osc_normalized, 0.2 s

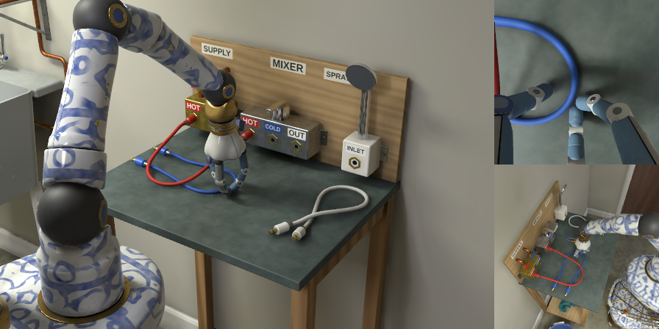R 526 69 16, 9 -1 -100, -20 -98 -1, 23, tips 0 -41 147, 7 4 147, -8 4 147. Base. Camera -477 -827 763, 68 57 -46, 64 -77 -1

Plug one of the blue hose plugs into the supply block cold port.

[-0.001, 0.001, -0.003, 0.000, 0.000, 0.000, 0.71, 0.000, 0.007, 0.000, -0.007, -0.003, 0.001, 0.010, -0.003, 0.001, 0.000, 0.000, 0.000]
